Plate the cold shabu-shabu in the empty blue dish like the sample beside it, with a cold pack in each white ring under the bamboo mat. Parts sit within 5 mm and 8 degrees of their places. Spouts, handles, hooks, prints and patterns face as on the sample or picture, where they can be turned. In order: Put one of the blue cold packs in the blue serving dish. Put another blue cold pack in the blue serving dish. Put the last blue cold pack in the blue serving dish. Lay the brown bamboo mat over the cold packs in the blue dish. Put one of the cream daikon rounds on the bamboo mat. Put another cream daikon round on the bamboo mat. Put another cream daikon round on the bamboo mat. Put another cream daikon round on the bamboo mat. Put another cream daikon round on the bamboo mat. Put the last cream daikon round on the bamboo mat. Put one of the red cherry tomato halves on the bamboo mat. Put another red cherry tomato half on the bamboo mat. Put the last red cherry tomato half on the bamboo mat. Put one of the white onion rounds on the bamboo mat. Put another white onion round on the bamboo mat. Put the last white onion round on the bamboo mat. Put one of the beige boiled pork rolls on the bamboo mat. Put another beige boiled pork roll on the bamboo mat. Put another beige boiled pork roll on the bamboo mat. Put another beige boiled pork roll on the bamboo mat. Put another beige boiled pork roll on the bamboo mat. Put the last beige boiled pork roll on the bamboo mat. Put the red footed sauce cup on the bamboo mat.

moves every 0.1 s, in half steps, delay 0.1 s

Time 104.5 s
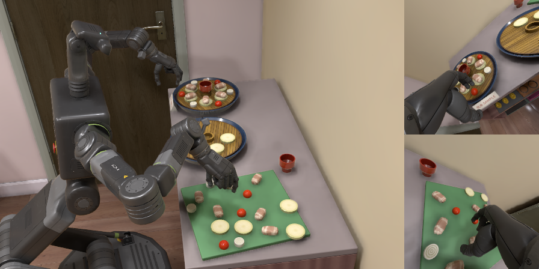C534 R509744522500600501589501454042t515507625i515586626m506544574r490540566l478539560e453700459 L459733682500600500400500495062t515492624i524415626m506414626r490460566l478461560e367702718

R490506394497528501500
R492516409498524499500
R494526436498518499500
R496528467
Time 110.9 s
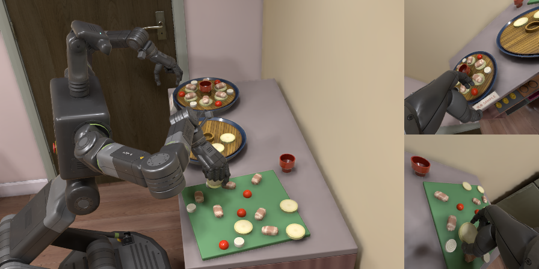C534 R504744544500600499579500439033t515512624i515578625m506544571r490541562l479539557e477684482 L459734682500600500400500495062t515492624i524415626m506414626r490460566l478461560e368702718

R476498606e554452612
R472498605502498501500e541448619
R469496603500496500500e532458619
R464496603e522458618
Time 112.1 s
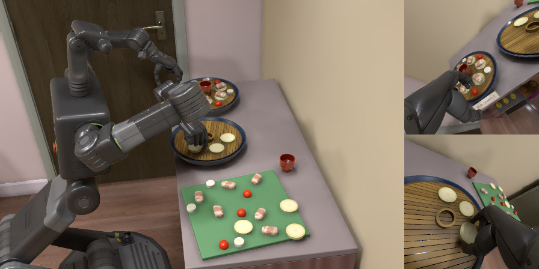C534 R489750592500600500582500443033t515512624i515578625m506544571r490541562l479539557e489672538 L459734682500600500400500495062t515492624i524415626m506414626r490460566l478461560e368702718

R499500497
hold
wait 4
R498496495
hold
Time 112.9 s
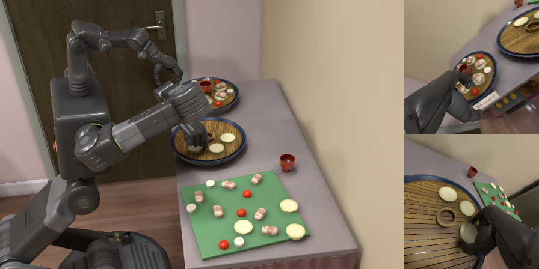C534 R489751592500600500582500443034t515512624i515578625m506544571r490541562l479539557e489672537 L459734682500600500400500495062t515492624i524415626m506414626r490460566l478461560e368702718

hold
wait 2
Rt500501500i500499500m500500501r500500501
Rt500498500i500505500m500500502r500500502l500500502
Rt500496500i500508500m500500504
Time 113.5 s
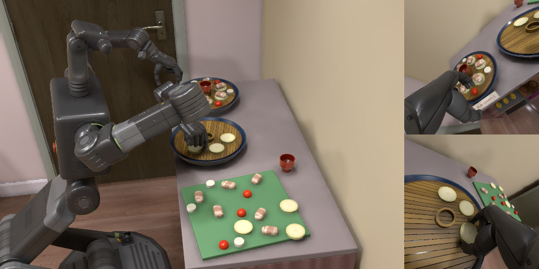C534 R489750591500600500582500443034t515512624i515578625m506544571r490541563l479539557e489672537 L459734682500600500400500495062t515492624i524415626m506414626r490460566l478461560e368702718

Rt500496500i500508500m500500503r500500502
Ri500504500r500500502l500500501
hold
hold
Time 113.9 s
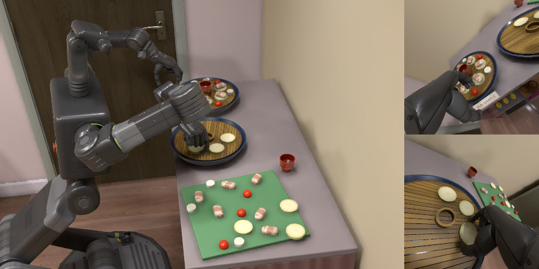C534 R489750591500600500582500443042t515507624i515586625m506544574r490541566l478539559e489672537 L459734682500600500400500495062t515492624i524415626m506414626r490460566l478461560e368702718

R499496497
R500484491
R504470482
R514466453
R527470424
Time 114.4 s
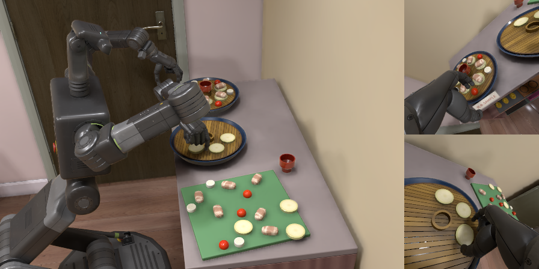C534 R490746587500600500582500443042t515507624i515586625m506544574r490541566l478539559e488670531 L459734682500600500400500495062t515492624i524415626m506414626r490460566l478461560e368702718

R535482403e487496393
R538494398e482506388
R537498395e475514385
R537498395e468522386
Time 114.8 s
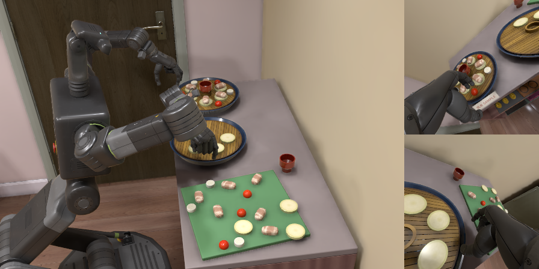C534 R498744567500600501582501443042t515507624i515586625m506544574r490541566l478539559e485671507 L459734682500600500400500495062t515492624i524415626m506414626r490460566l478461560e368702718

R538498396e460528388
R538500396
R537500395
R537498395
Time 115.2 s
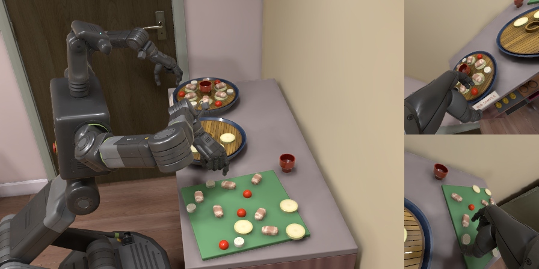C534 R506744545500600501582501443042t515507624i515586625m506544574r490541566l478539559e475679482 L459734682500600500400500495062t515492624i524415626m506414626r490460566l478461560e367702718

R538498398
R538498396
R539498399
R538500398
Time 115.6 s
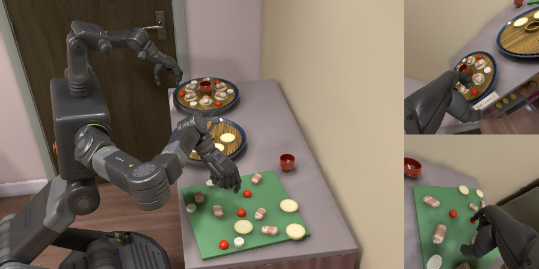C534 R515744523500600501582501443042t515507624i515586625m506544574r490541566l478539559e461691465 L459733682500600500400500495062t515492624i524415626m506414626r490460566l478461560e367702718

R538500398
R536502402
R532512413
R524522434
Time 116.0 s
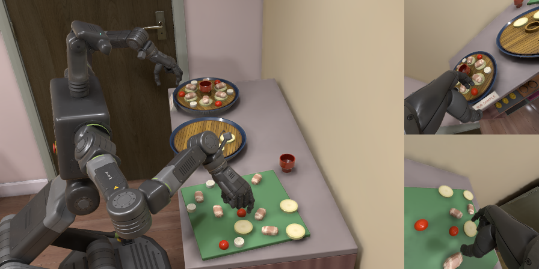C534 R522745503500600501582501443042t515507624i515586625m506544574r490541566l478539559e450703457 L459733681500600500400500495062t515492624i524415626m506414626r490460566l478461560e367702718

R515526461
R506524483
R502514496
hold
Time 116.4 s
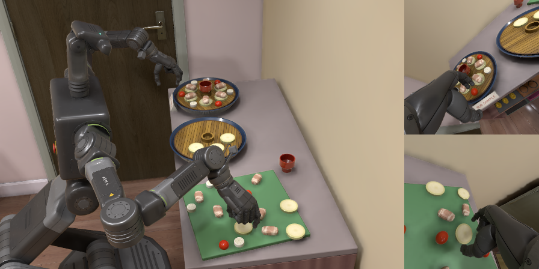C534 R524750497500600501582500443042t515507624i515586625m506544574r490541566l478539559e447706456 L459733682500600500400500495062t515492624i524415626m506414626r490460566l478461560e367702718

R499500502
hold
hold
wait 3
R500498504
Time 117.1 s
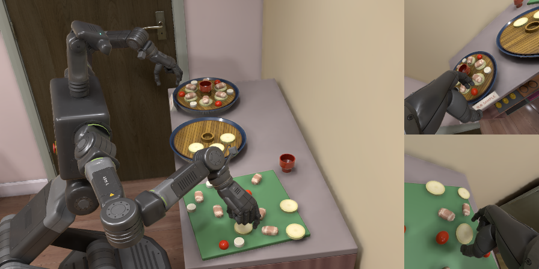C534 R524750497500600500582500443042t515507624i515586625m506544574r490541566l478539559e447706456 L459733682500600500400500495062t515492624i524415626m506414626r490460566l478461560e367702718

hold
R501498503
hold
hold
hold
